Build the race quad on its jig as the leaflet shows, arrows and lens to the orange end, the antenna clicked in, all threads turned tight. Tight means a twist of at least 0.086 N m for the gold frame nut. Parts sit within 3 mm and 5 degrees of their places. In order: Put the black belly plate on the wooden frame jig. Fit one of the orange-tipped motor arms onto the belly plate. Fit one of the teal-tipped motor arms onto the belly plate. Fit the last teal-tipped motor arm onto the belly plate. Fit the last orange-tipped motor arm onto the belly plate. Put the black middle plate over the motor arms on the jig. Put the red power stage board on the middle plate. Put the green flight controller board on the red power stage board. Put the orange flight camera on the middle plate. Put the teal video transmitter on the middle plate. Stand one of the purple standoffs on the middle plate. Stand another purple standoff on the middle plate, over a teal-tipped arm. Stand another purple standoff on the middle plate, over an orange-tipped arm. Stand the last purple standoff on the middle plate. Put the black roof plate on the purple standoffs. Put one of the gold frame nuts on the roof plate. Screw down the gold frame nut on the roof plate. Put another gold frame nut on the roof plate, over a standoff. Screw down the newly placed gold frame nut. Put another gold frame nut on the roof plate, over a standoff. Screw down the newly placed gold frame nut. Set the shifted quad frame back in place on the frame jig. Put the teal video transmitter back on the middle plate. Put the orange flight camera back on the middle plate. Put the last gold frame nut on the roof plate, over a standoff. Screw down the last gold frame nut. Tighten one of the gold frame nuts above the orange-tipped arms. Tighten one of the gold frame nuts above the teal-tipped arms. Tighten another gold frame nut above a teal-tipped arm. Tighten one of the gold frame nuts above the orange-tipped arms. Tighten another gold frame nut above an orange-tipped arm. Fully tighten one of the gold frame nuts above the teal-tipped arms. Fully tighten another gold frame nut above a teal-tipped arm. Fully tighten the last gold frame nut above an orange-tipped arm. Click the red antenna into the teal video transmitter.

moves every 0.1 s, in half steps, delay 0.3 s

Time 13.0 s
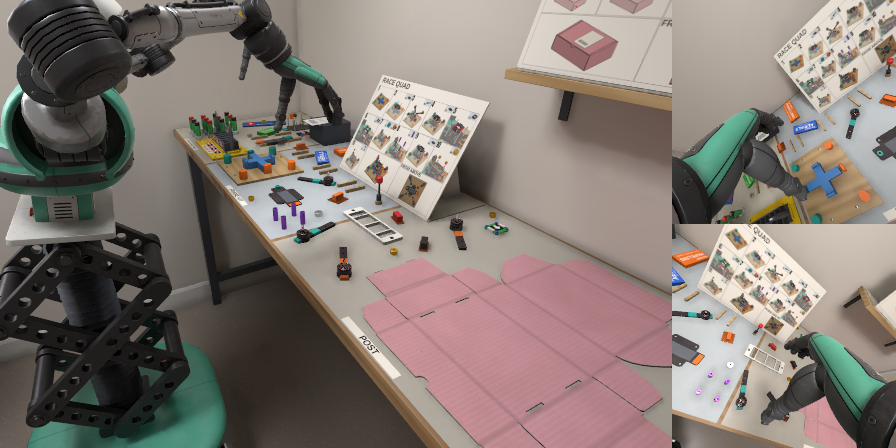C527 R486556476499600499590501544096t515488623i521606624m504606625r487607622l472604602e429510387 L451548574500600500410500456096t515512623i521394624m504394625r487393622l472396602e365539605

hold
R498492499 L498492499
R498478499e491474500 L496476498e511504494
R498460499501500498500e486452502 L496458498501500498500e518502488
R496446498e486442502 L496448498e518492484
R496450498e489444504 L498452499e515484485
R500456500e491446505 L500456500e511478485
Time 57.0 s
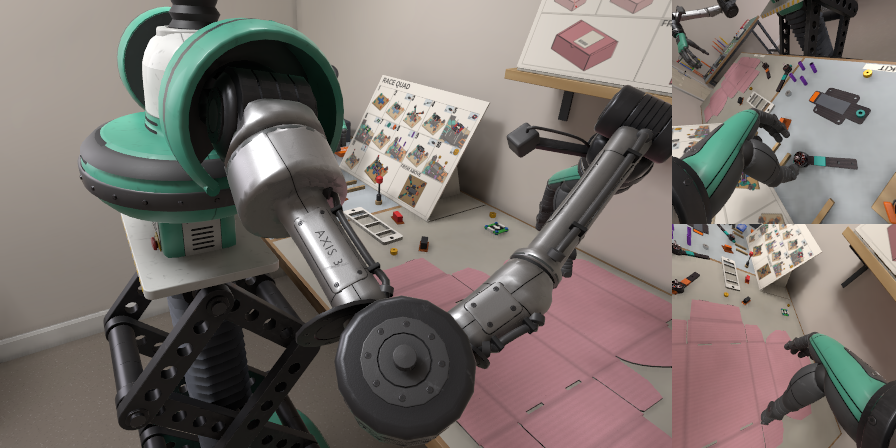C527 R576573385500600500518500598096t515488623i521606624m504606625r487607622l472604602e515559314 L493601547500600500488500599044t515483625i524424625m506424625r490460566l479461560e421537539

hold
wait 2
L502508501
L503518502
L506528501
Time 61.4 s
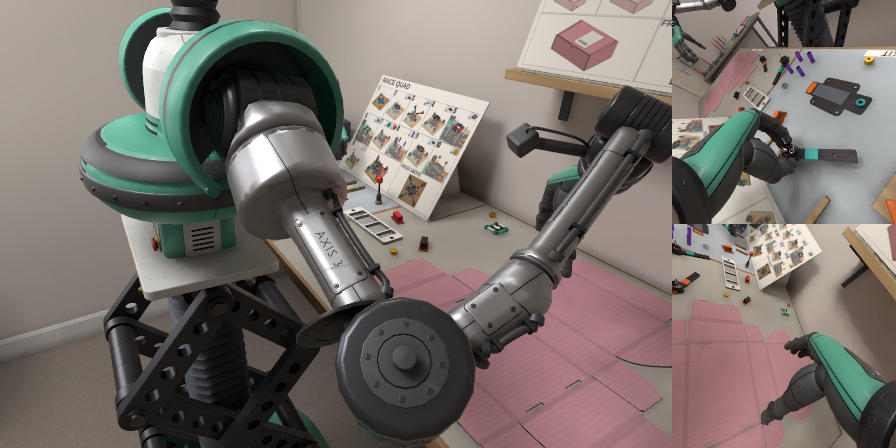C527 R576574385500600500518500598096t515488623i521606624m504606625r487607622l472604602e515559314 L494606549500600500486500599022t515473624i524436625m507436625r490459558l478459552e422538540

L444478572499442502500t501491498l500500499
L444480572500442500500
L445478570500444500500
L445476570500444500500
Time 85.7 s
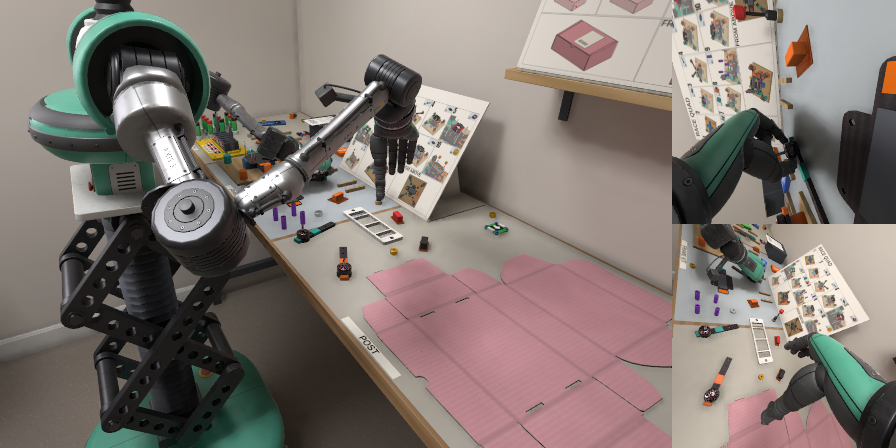C527 R523573442500600500518500598096t515488623i521606624m504606625r487607622l472604602e462559371 L489614553502565576400503500015t516474625i516433625m507455563r490457556l478459551e411560580

Lr500502506l501502505
Lm500500506
Lt500501500m500500506r500500503
Lr500500502l500500502
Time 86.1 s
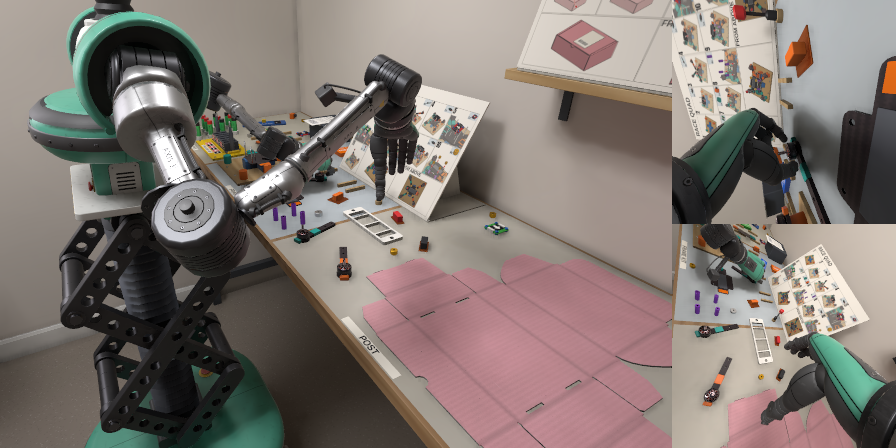C527 R523573442500600500518500598096t515488623i521606624m504606625r487607622l472604602e462559371 L489614553502565576400503500023t516480625i516427625m507456565r490459557l478460552e411560580

Lr500500502
Lr500500502l500500502
Lr500500502
Lr500500502l500500502
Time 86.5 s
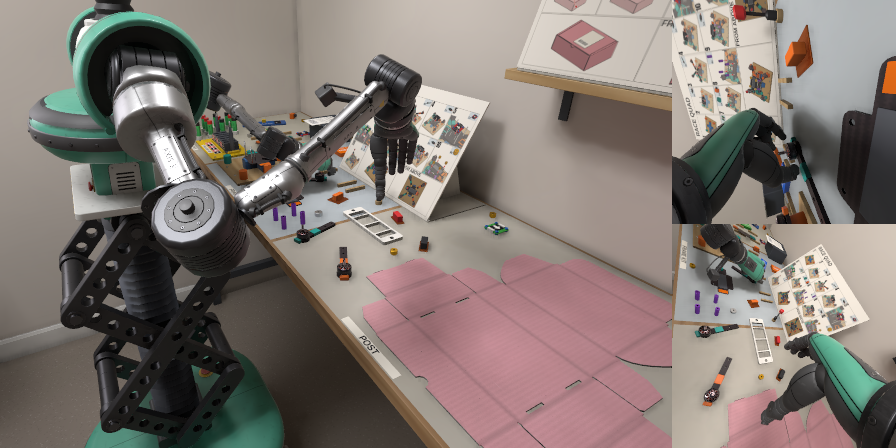C527 R523573442500600500518500598096t515488623i521606624m504606625r487607622l472604602e462559371 L489614553502565576400503500028t515483625i515424625m507457573r490460562l479461556e411560580

L500498500r500500502
L500488500
L500474500497500501500
L499460502488500500500
L498450503474500501500
L500450504457502503500e464470535
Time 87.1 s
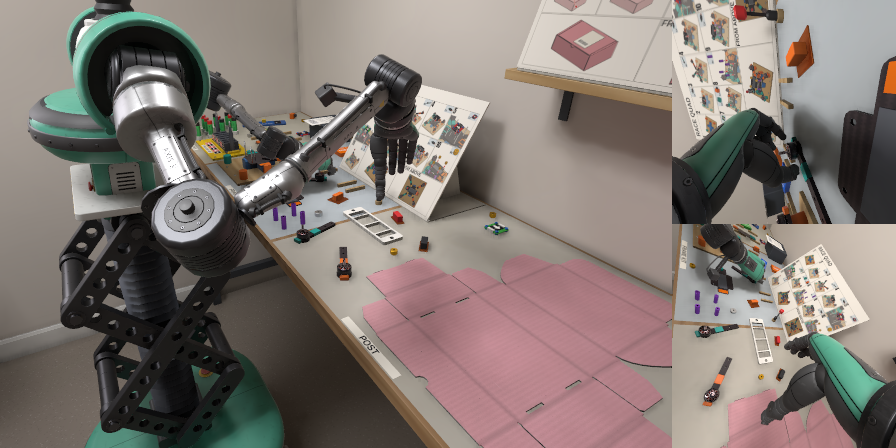C527 R523574442500600500518500598096t515488623i521606624m504606625r487607622l472604602e462559371 L489613553502565576400503500028t515483625i515424625m507456574r490460566l478461560e411559580

L500456507445502503500e452468539
L500462509443502502500e448474535
L499468506448500502500e452480528
L500478504462500502500
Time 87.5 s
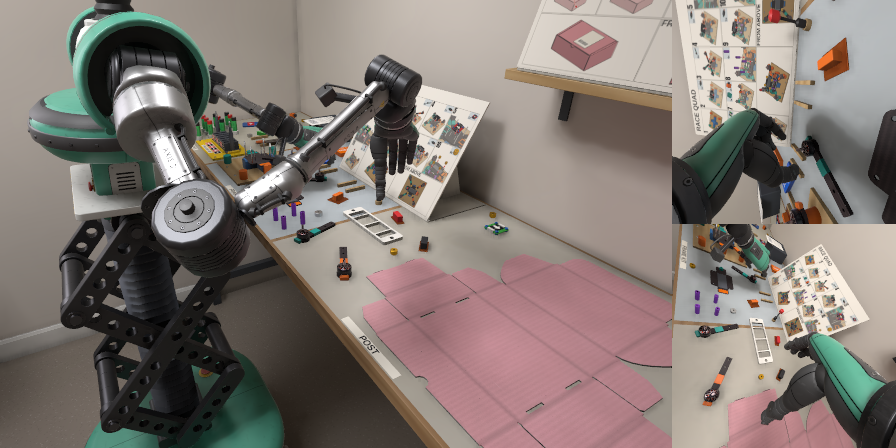C527 R523574442500600500518500598096t515488623i521606624m504606625r487607622l472604602e462559371 L489604553501578563400502500028t515483625i515424625m507456574r490460566l478461560e406555585

L501486503477500501500
L500494500488500500500
L500498500496500500500
hold
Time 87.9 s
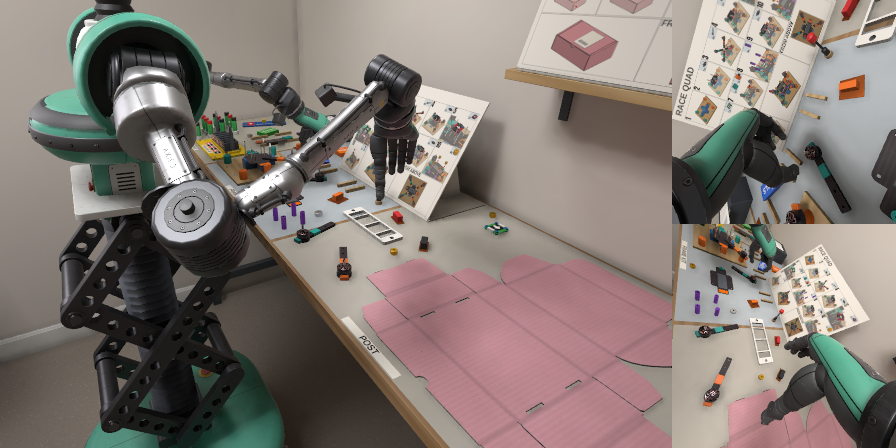C527 R523573443500600500518500598096t515488623i521606624m504606625r487607622l472604602e462560371 L489598553500595531400500500028t515483625i515424625m507456574r490460566l478461560e397550591

L499500502
hold
Lt500503501i501496501m499500505
Lt500512501i503486501m498495523
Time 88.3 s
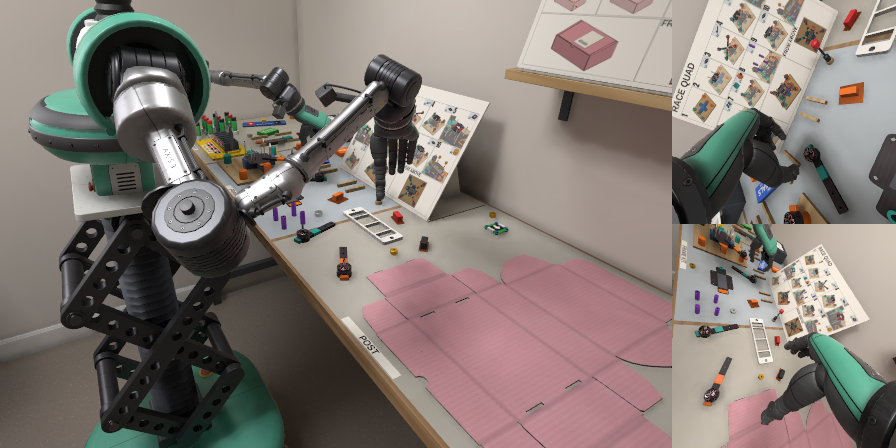C527 R523573442500600500518500598096t515488623i521606624m504606625r487607622l472604602e462560371 L489597553500597526400500500028t515483625i515424625m507456574r490460566l478461560e395550591

Lt500521500i505479500m498477542
Lt500524498i507477498m501446543
Lt500517497m502448526
Lt500509498m501462507
Lm500484500
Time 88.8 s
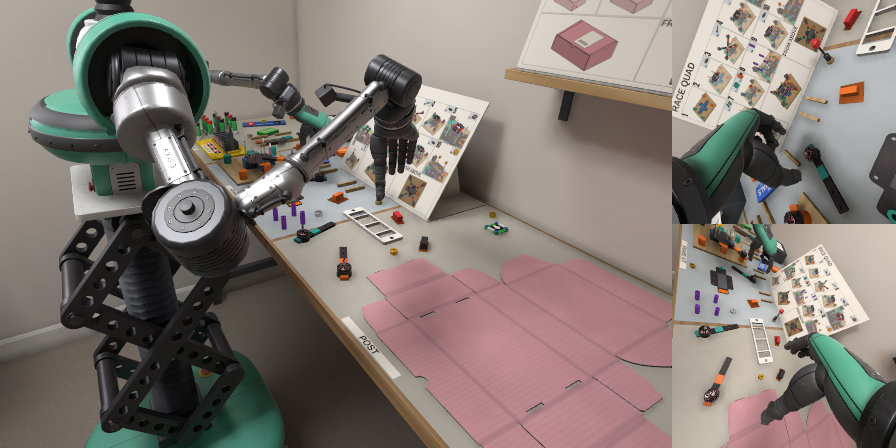C527 R523573442500600500518500598096t515488623i521606624m504606625r487607622l472604602e462560371 L489597553500597526400500500050t515495626i519409627m505452600r490460566l478461560e395550591

hold
hold
L499500502496500500500t500497501i500503501m500502500
L498500503490498501500t500492502i500508501m500508500
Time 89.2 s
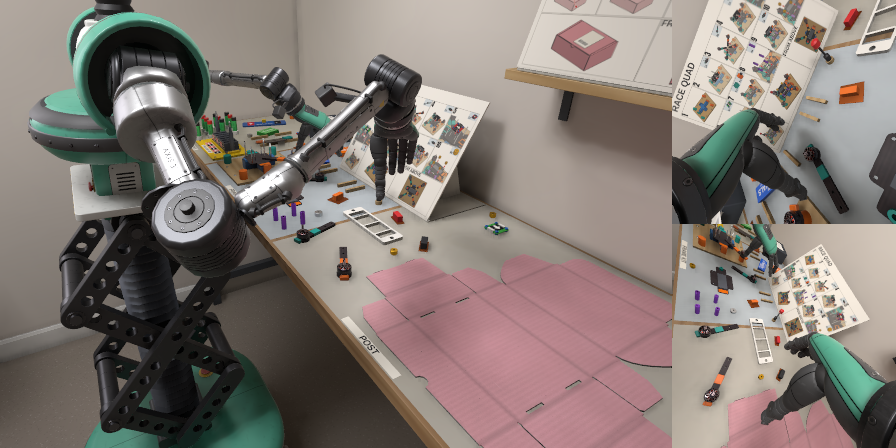C527 R523573442500600500518500598096t515488623i521606624m504606625r487607622l472604602e462560371 L489597553500597526400500500096t515512623i523395624m506396626r490460566l478461560e395550591

L498502508481498501500t500489501i500511501m500511500
L499504511473496499500t500488501i501511500m500511500
L498512512469496498500t500490500i501510500m500512500
L497518510470496499500t500490500i500510500m500512500
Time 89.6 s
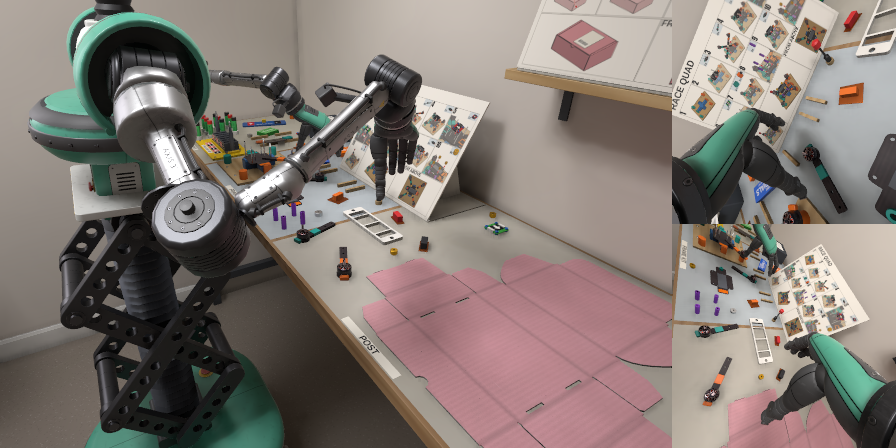C527 R523574442500600500518500598096t515488623i521606624m504606625r487607622l472604602e462560371 L488598553500597523400500499096t515509624i523399626m506398626r490460566l478461560e394550592

L499520506t500490500i500511500m500512500
L499518502496498500500t500490500i500510500m500510500
L500510500t500491500i500504500m500505500
Lt500501500
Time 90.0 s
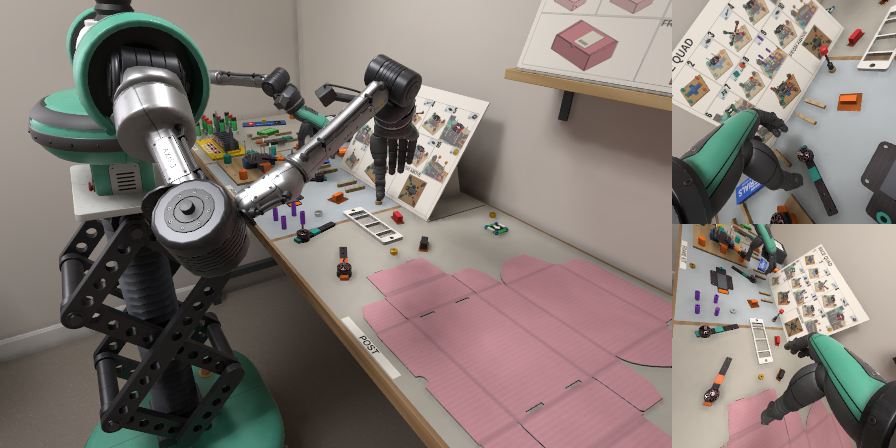C527 R523573442500600500518500598096t515488623i521606624m504606625r487607622l472604602e462560371 L488600555500600502400500497067t515495625i524413626m506413626r490460566l478461560e388550593

Lt500496499i500504499m500504499r500500499l501500499
Lt500498500i500502500m500502500r499500500l501500500
L500500500t500496500i500503500m500502500r500500499
L501508498t500499500i500501500m500499500r500500501
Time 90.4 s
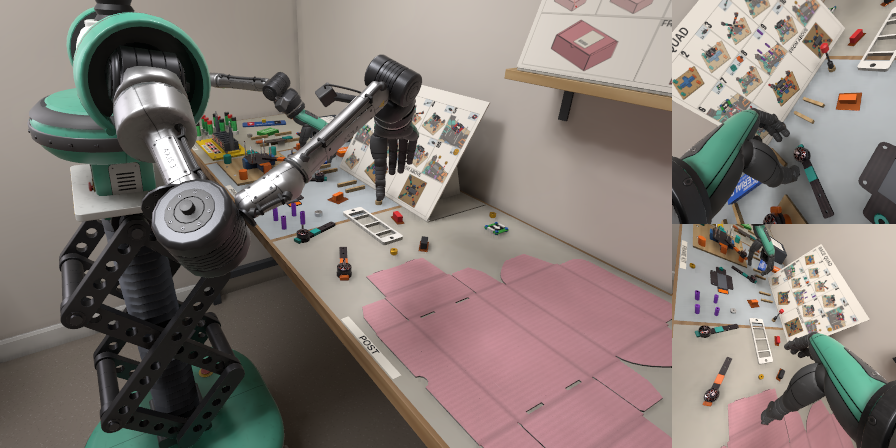C527 R523574442500600500518500598096t515488623i521606624m504606625r487607622l472604602e462560371 L488603555500600500400500496049t515485625i524421626m506422626r490460566l478461560e388551593

L501518498i500499500
L501528498500502500500i500499500
L503534499
L503536499
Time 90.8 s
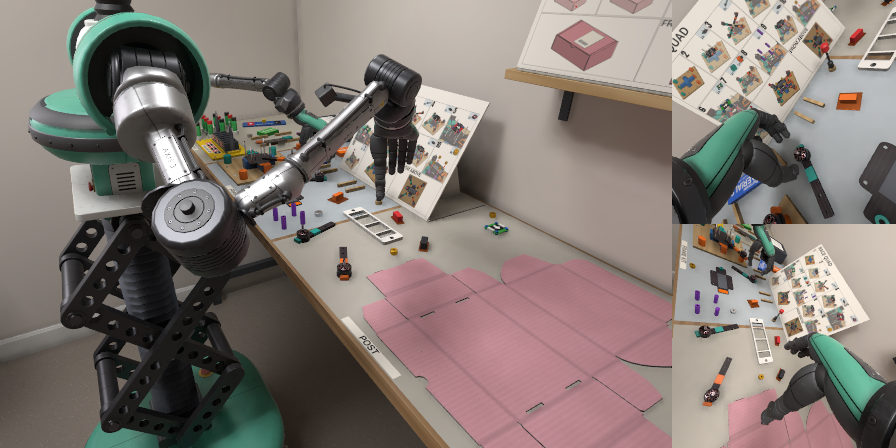C527 R523573442500600500518500598096t515488623i521606624m504606625r487607622l472604602e462560371 L488603555500600500400500496043t515483625i524425625m506424625r490460566l479461559e388552593

L501532498
L501524498
L500518500
L500510500
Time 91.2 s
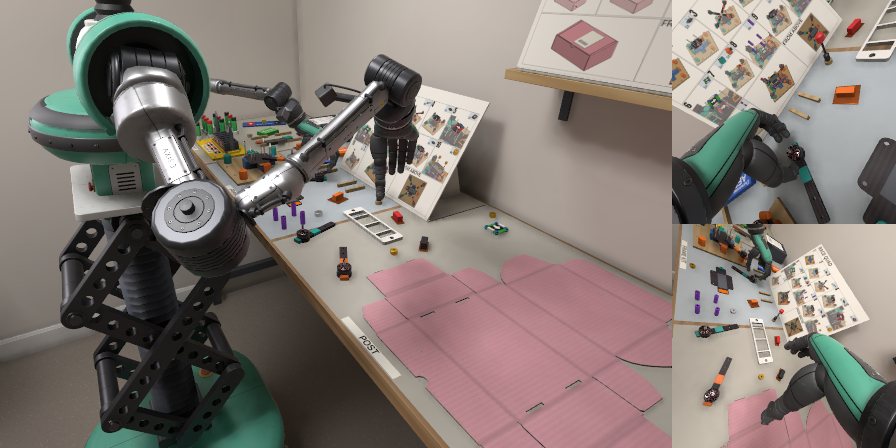C527 R523573442500600500518500598096t515488623i521606624m504606625r487607622l472604602e462560371 L488610555500600500400500497044t515483624i524424625m506424625r490460566l479461560e388554592

hold
hold
Lt500497500i500503500m500502500
Lt500495500i500505500m500505500
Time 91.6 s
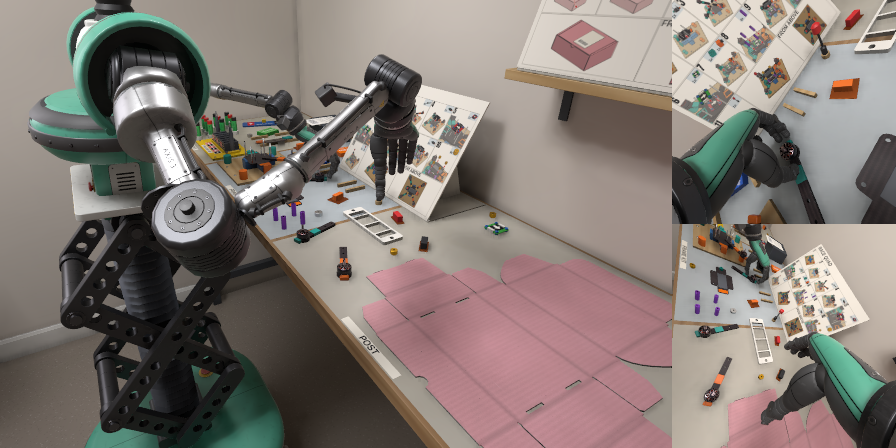C527 R523573442500600500518500598096t515488623i521606624m504606625r487607622l472604602e462560371 L488614554500600500400500497044t515483624i524424625m506424625r490460566l479461560e388556591

Li500505500
Lt500495500i500505500m500505500
Lt500496500i500505500m500505500
Lt500496500i500505500m500505500
Lt500496500i500506500m500499500
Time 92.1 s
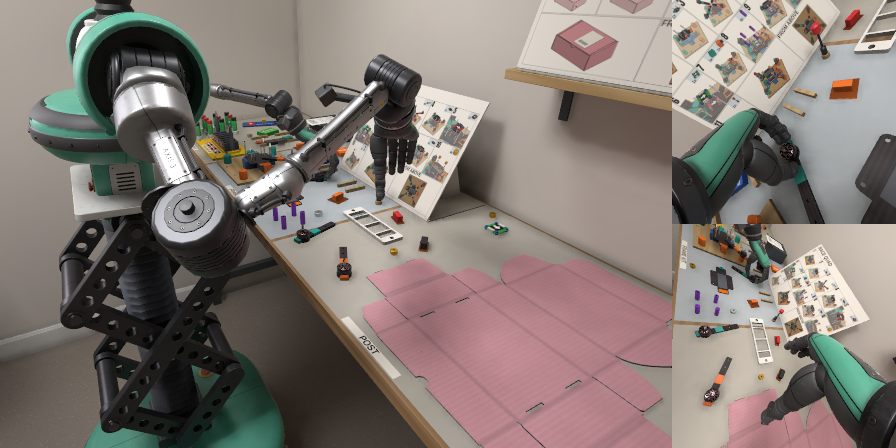C527 R523573442500600500518500598096t515488623i521606624m504606625r487607622l472604602e462560371 L488614554500600500400500497035t515479624i524429625m506428625r490460566l479461560e388556591

Lt499500500i500506500
Lt500499500i500501500m500501500
Lt500495499i499502499m500504499r500500499l500500499
Lt501489498i499504499m500506499r500500497l500500497
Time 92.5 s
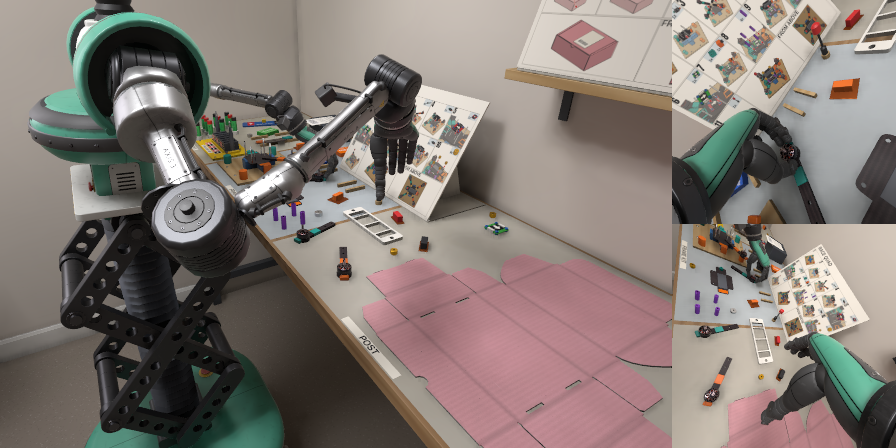C527 R523573442500600500518500598096t515488623i521606624m504606625r487607622l472604602e462560371 L488614554500600500400500497028t515475625i524435626m506431625r490460566l479461560e388556591

Lt501490498i499504499l501500497
Li499505499m500505499r500500497
Lr500500497l501499497
hold
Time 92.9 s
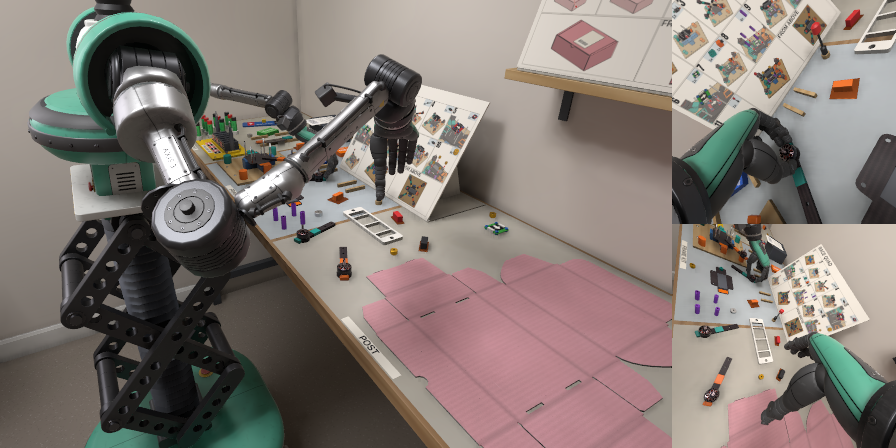C527 R523573442500600500518500598096t515488623i521606624m504606625r487607622l472604602e462560371 L488614554500600500400500497026t515475625i524435626m506432625r490460564l479461558e388556591

Lr500500497l500500498
Lr500500497l500500498
L500498500
L500490500r500499497l500499498
L500478500
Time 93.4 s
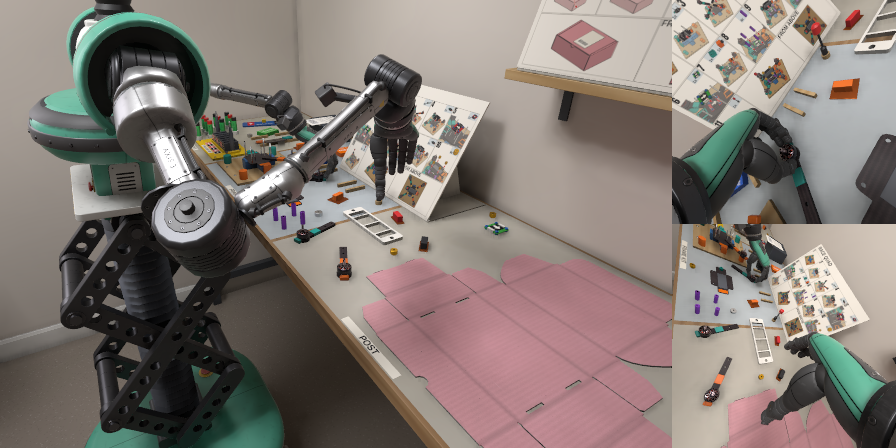C527 R523573442500600500518500598096t515488623i521606624m504606625r487607622l472604602e462560371 L488614554500600501400500497026t515474624i524435626m506432626r490460561l479460554e388556591

L500458500t501492498i499508497m500503499e500478509
L497438501
L490416510500492500500i499508498r500499499l500499499
L480406523500484500500
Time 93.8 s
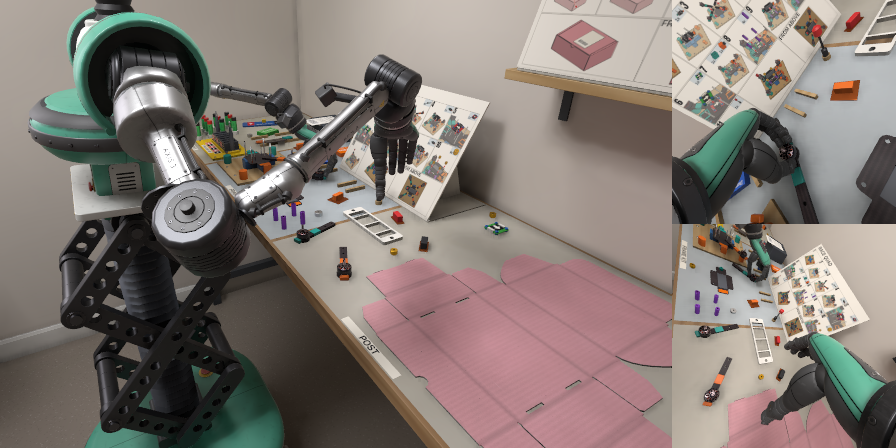C527 R523574442500600500518500598096t515488623i521606624m504606625r487607622l472604602e462560371 L488612555500600501400500497024t515473624i524435626m506435625r490459557l479460552e388555591

L464422546500468500500
L447448569498452499500r499498499
L438468580500444500500
L437480582499442502500
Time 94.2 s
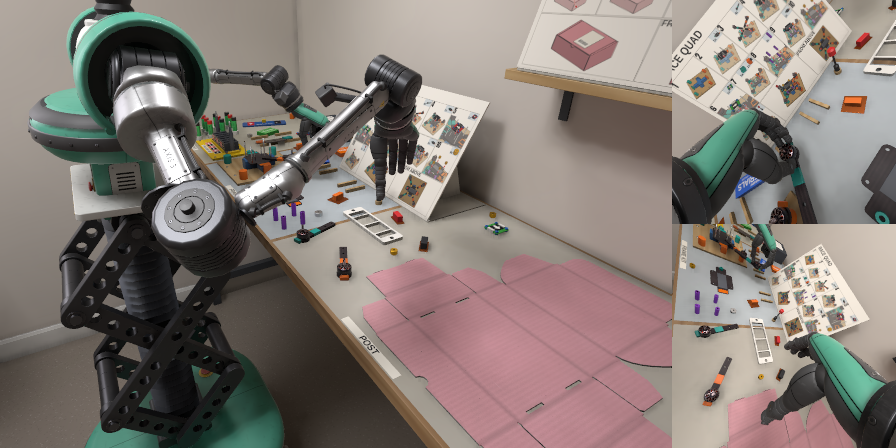C527 R523574442500600500518500598096t515488623i521606624m504606625r487607622l472604602e462559371 L486596557501600501400501491024t514474624i524435626m506435625r490459556l478459551e386549594

L439484583500442500500e446468506
L438486584500442500500
L439484583502444501500
L439484583502444501500
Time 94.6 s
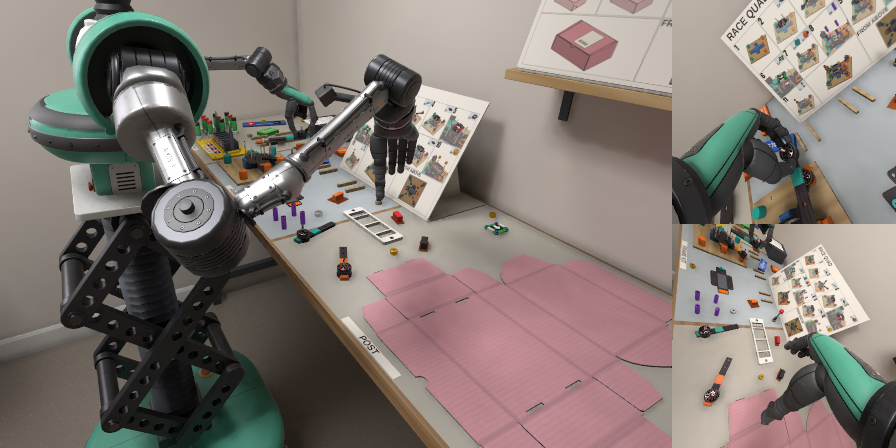C527 R523573442500600500518500598096t515488623i521606624m504606625r487607622l472604602e462559371 L474587573501600500411501454024t514474624i524435626m506435625r490457556l478458551e374543596

L439486583502442501500
L441488579499444502500
L447496569499452502500
L458506557502460501500
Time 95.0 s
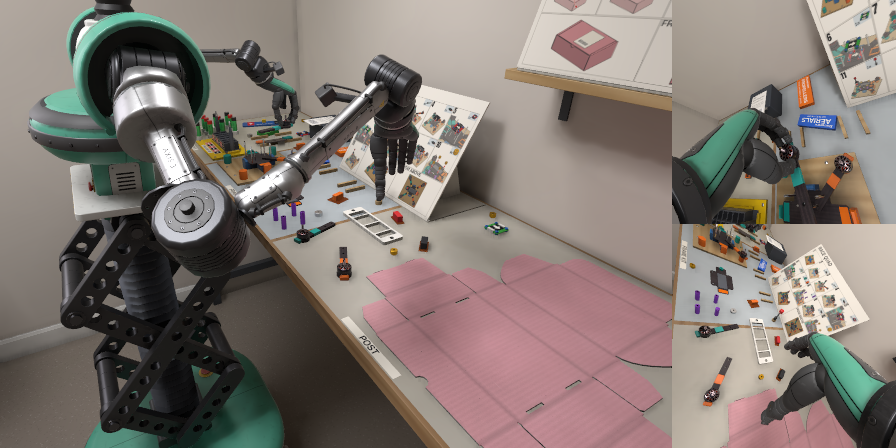C527 R523573442500600500518500598096t515488623i521606624m504606625r487607622l472604602e462560371 L461584590502600501438502422024t514474624i524435626m506435625r490457556l478458551e363537596

L475524536502476501500t502493499m500501500
L488540516502488501500t502494499i499507498r500500501l500500501
L495538504r500501502
L500526500i499506498l501501502
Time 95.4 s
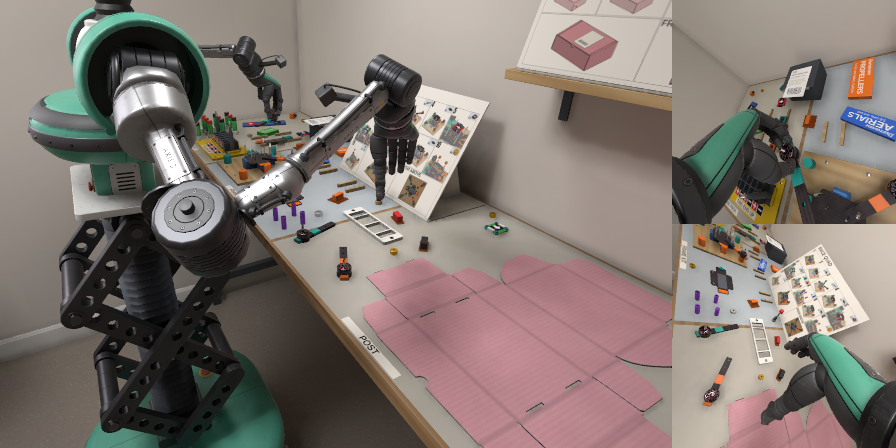C527 R523573442500600500518500598096t515488623i521606624m504606625r487607622l472604602e462560371 L450583605501600502470502405024t514474624i524435626m506435625r490457556l478458551e357534595

L500512500
L500504500
hold
hold
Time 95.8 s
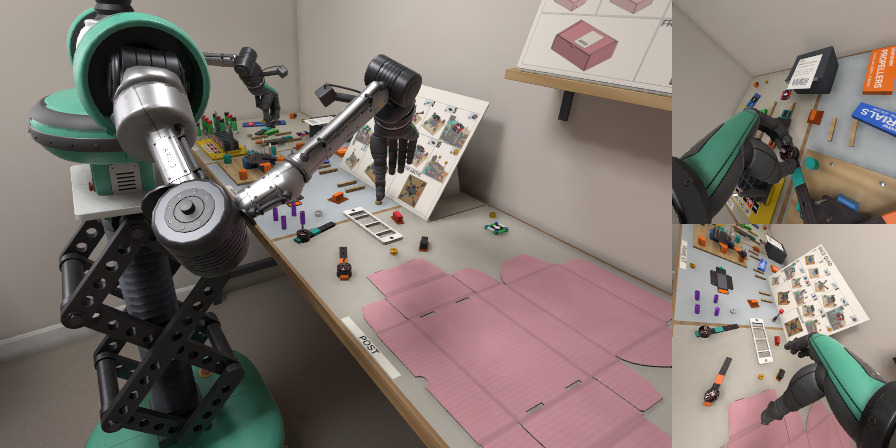C527 R523573442500600500518500598096t515488623i521606624m504606625r487607622l472604602e462560371 L448590608500600503475503403024t515474624i524435626m506435625r490458557l478459552e357536595

hold
Lt502493499i499507498
hold
L501498498
hold
Lt502492498l500499499
hold
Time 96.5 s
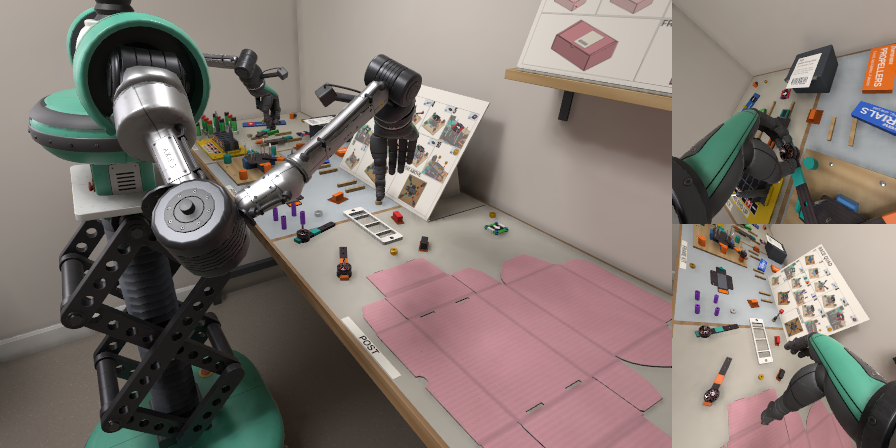C527 R523573442500600500518500598096t515488623i521606624m504606625r487607622l472604602e462559371 L448591608500600503475503403024t515474624i524435626m506435625r490458558l479459553e357536595

Lr500499499
L501498498i499508498
L502498497500498500500
L503502495500496500500t502492499r500500499
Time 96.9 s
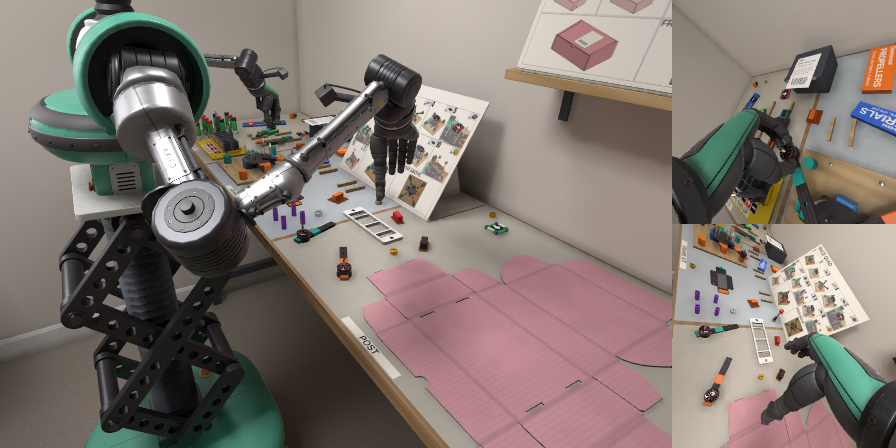C527 R523573442500600500518500598096t515488623i521606624m504606625r487607622l472604602e462559371 L448591607500600503475503403024t515474624i524435626m506435625r490458558l478459552e357536595

L502506497m500502499
L501506498t501491498l500500499
hold
L500500500
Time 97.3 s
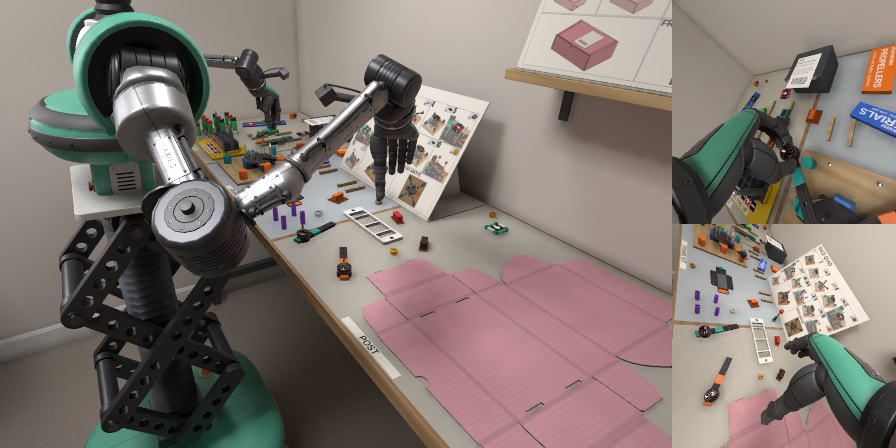C527 R523573442500600500518500598096t515488623i521606624m504606625r487607622l472604602e462559371 L449591607500600503476503403024t515474624i524435626m506435625r490457557l478458552e358537595

hold
hold
L500502500498498499500
L500504500498496496500
L500504500t502493499m500501500
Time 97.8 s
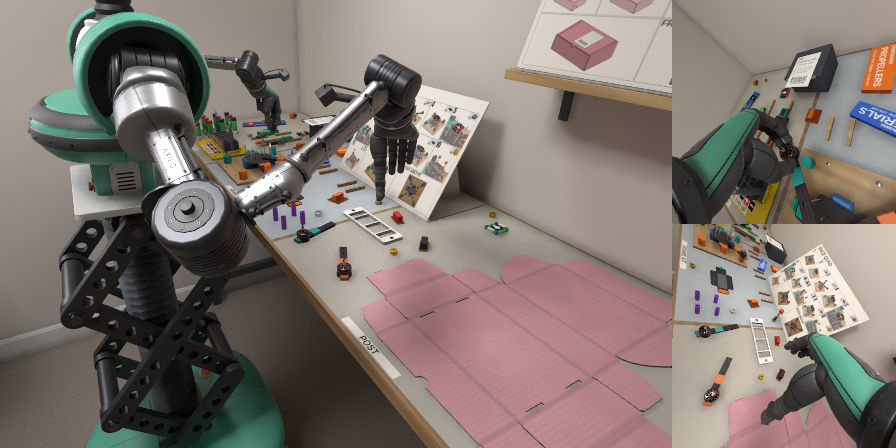C527 R523573442500600500518500598096t515488623i521606624m504606625r487607622l472604602e462559371 L449592607500600503476503403023t515473624i524435626m506435625r490457556l478458551e359537595

Lt502495499i499507498r500500501l501500501
hold
Lt502494499l501500502
L500500500r500500501
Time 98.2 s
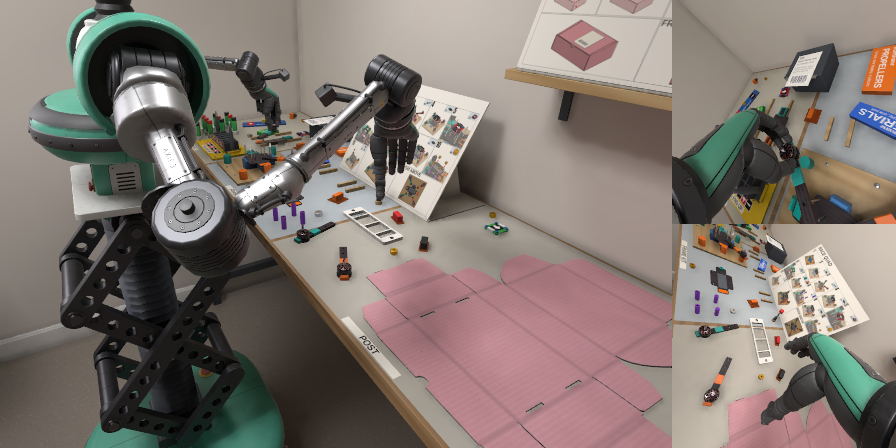C527 R523573442500600500518500598096t515488623i521606624m504606625r487607622l472604602e462559371 L449592607502600502478502402024t515474624i524435626m506435625r490457556l478458551e358537595

L500506500
L500510500501502503500t501493499
L500508500
Lt501493498i499506498m500502499
Ll500500499
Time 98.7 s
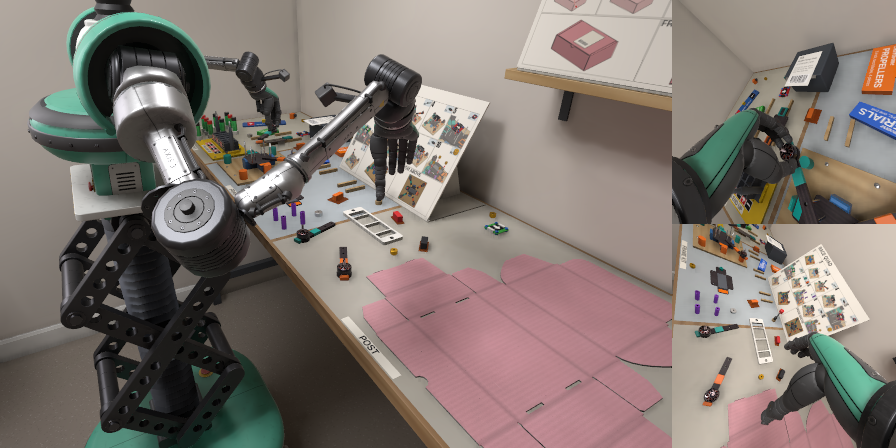C527 R523573442500600500518500598096t515488623i521606624m504606625r487607622l472604602e462559371 L449593607502600502478502402024t515474624i524435626m506436625r490457558l479459553e358537595

hold
hold
L500504500
L498510499
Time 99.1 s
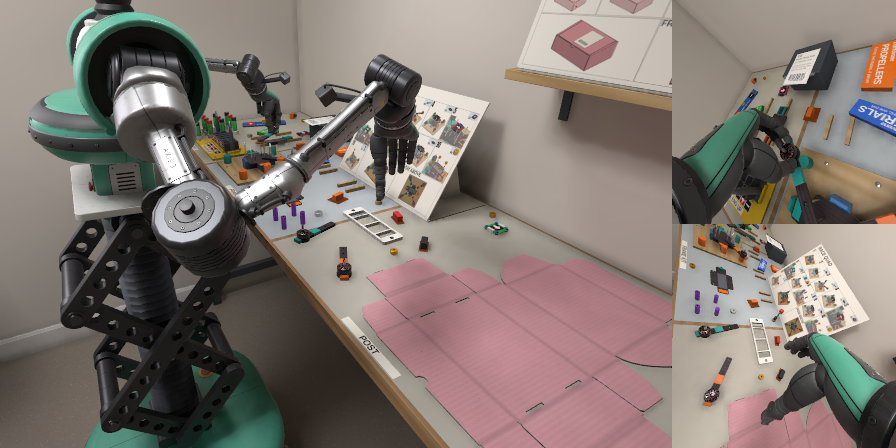C527 R523573442500600500518500598096t515488623i521606624m504606625r487607622l472604602e462559371 L449594607501600502477502403022t515474624i524437625m506436625r490457558l478459552e359538595

L498512499
L500510500
L500506500
hold
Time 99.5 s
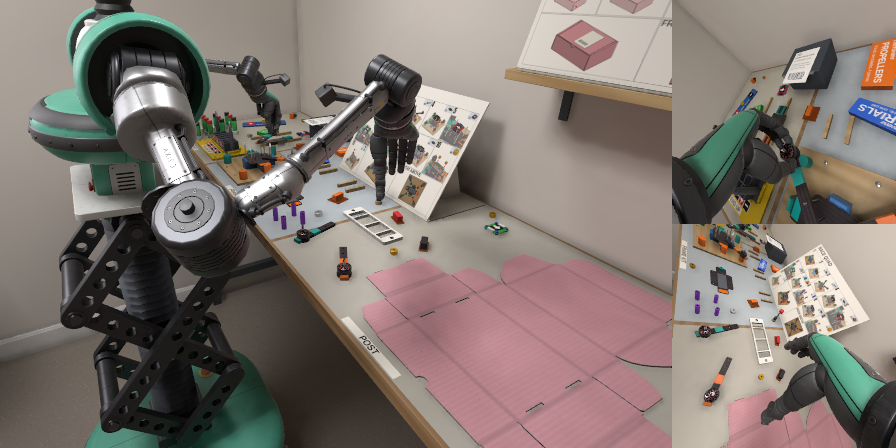C527 R523573442500600500518500598096t515488623i521606624m504606625r487607622l472604602e462559371 L449596607501600502477502403022t515474624i524437625m506436625r490457558l478459552e359538595

L500500500
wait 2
L500504500
L500510500
L500514500
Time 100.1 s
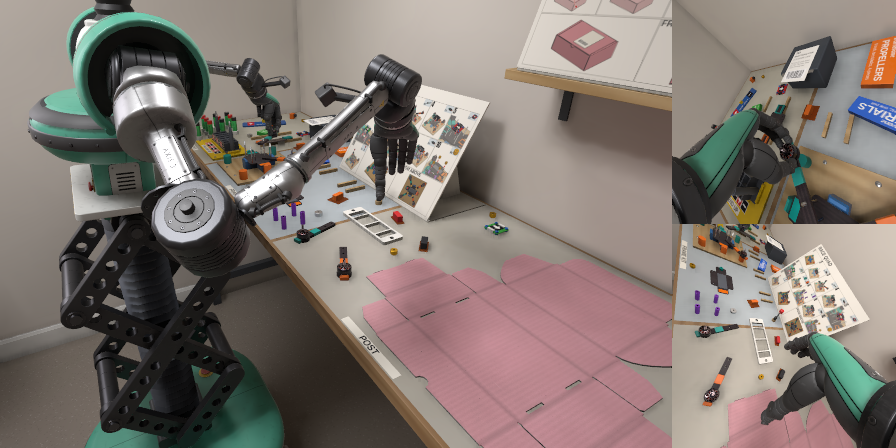C527 R523573442500600500518500598096t515488623i521606624m504606625r487607622l472604602e462559371 L449597607501600502477502403022t515474624i524437625m506436625r490457558l478459552e359538595

L500512500
L500506500
hold
hold
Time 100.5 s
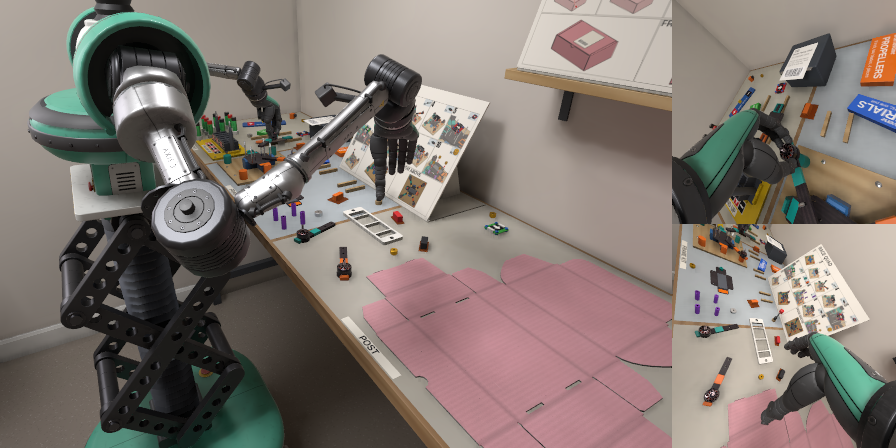C527 R523573442500600500518500598096t515488623i521606624m504606625r487607622l472604602e462559371 L449599607501600502477502403022t515474624i524437625m506436625r490457558l478459552e359539595

L500508500500502500500t500492499i499504499r500500499
L500516500
L500522500
L500526500501500498500
L498522499
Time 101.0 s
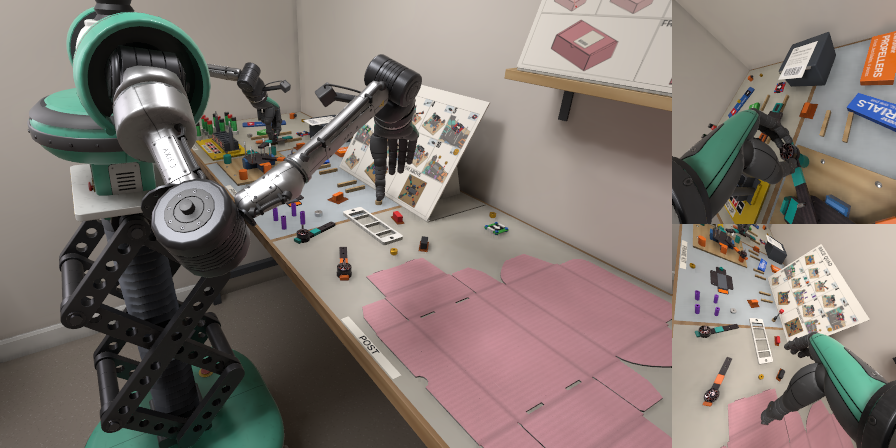C527 R523573442500600500518500598096t515488623i521606624m504606625r487607622l472604602e462559371 L449600607501600502477502403022t515474624i524437625m506436625r490457558l478459552e359539595

L500514500i499505499
L500508500
Lt501492498m500503499
Lt501491498r500500499
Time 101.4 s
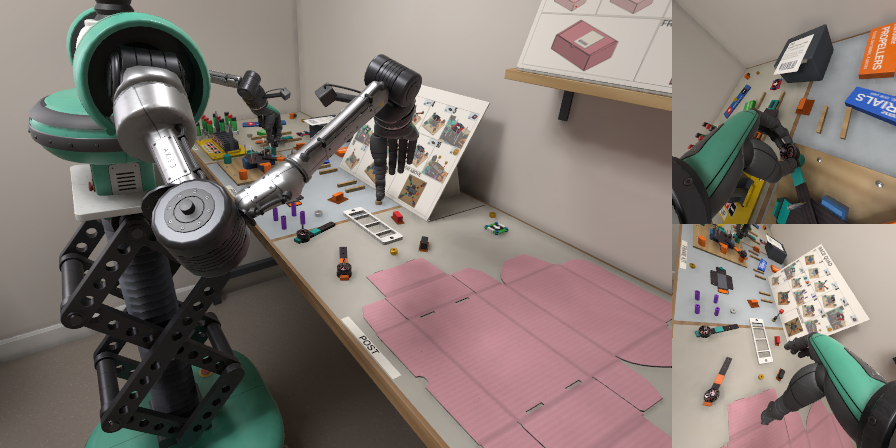C527 R523574442500600500518500598096t515488623i521606624m504606625r487607622l472604602e462560371 L449605607501600502476503403022t515473625i524437625m506435625r490458557l478459552e359541595

Ll500500499
Lt501494499i499504499m500502500
Lt500498500i500501500m500501500l501500500
Lt500501500i500499500m500499500r500500501l500500501
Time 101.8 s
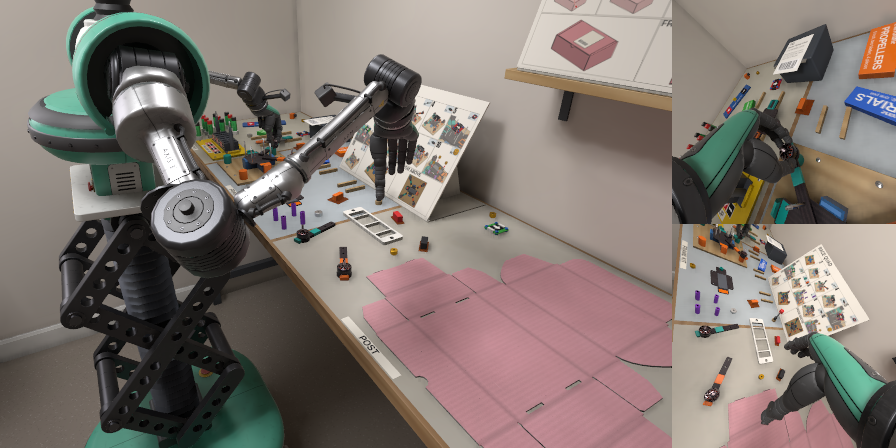C527 R523573442500600500518500598096t515488623i521606624m504606625r487607622l472604602e462559371 L449606607502600503476503403022t515473624i524437625m506435625r490458557l478459552e360541595

Lt500501500i500498500
Lt500502500i500498500m500498500
Lt500502500i500497500m500497500
L498504499t500506500i500492500m500493500r500500501l501500501
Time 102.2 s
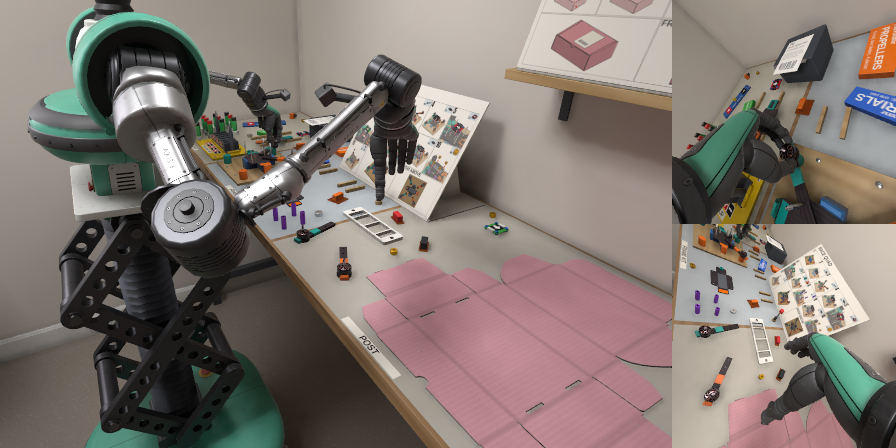C527 R523573442500600500518500598096t515488623i521606624m504606625r487607622l472604602e462559371 L449606607502600503476503403023t515474625i524437625m506435625r490458557l478459551e360541595

Lt500511499i500485500m500488500r500500502l501502503
Lt501512499i500486500m500487500r500503504l500501502
Lt500511500i500495500m500494501r500503504l501502503
Lt500511501i500501500m500501501r500502504l501502503
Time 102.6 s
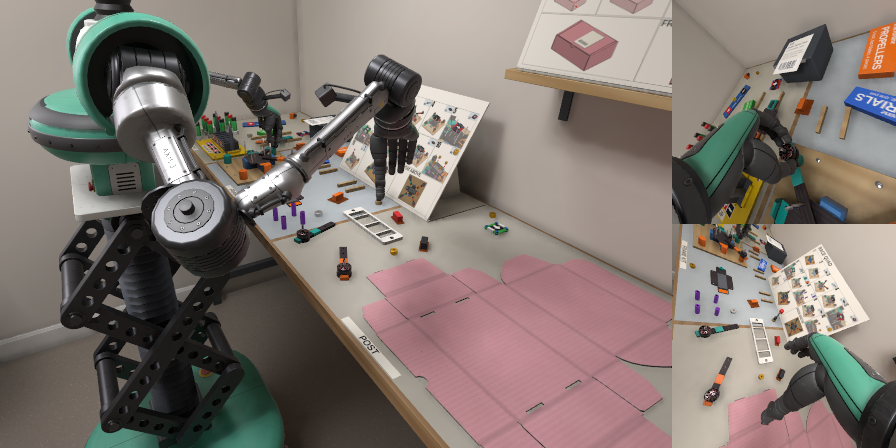C527 R523573442500600500518500598096t515488623i521606624m504606625r487607622l472604602e462560371 L449606607502600503476503403028t515475624i524434625m506432624r490458558l478459552e360541595

Lt500511501
L499500495t500512501r500500502l500500502
L499492495t500512501r500500502
L499478495t500512501l500500501
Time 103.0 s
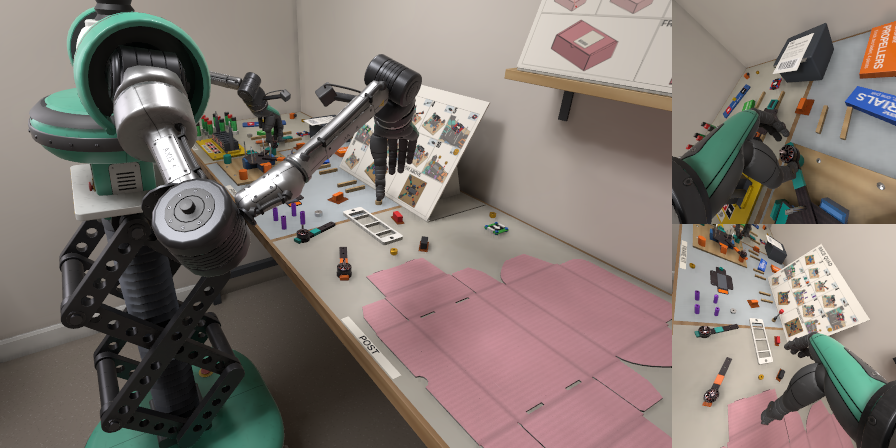C527 R523573443500600500518500598096t515488623i521606624m504606625r487607622l472604602e462559371 L449606607502600503476503403043t515480623i524423625m506422626r490461563l479462557e360541595

L499454497t500504501r500499501l500500501
L503434495t500494500r500499501
L512426475500502500500t500492500l500499501e511484504
L525432448499504502500e533496507
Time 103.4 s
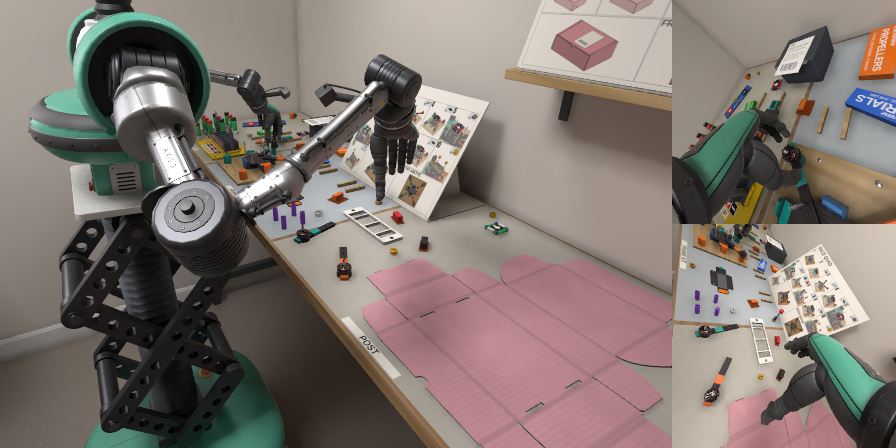C527 R523574442500600500518500598096t515488623i521606624m504606625r487607622l472604602e462560371 L449603606501600502476503403053t515491624i524423625m506423626r490461565l479462558e359541595

L543460416499506502500e562516508
L553490395499508502500
L558502386499508502500
L558502386500508500500
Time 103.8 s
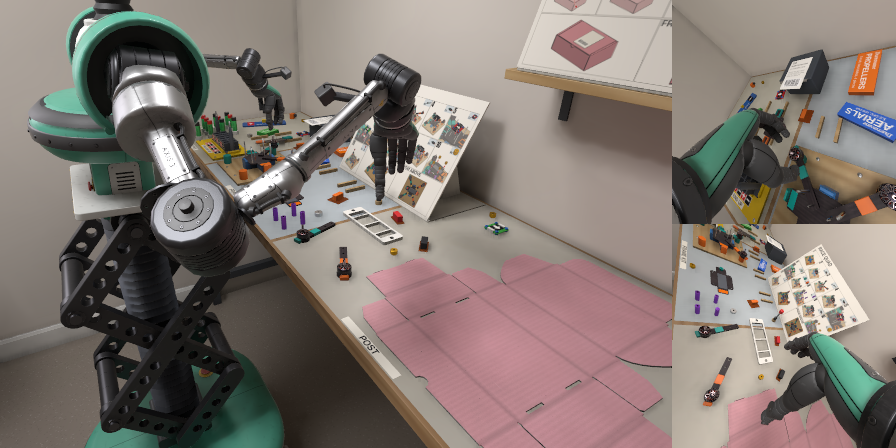C527 R523573442500600500518500598096t515488623i521606624m504606625r487607622l472604602e462559371 L453589599501600502475502403045t515484625i524423625m506423626r490460566l478461559e362538596

L557502385500508500500
L557504385497508501500e608536467
L559504384497508501500e612518461
L558502383500508500500e613488459
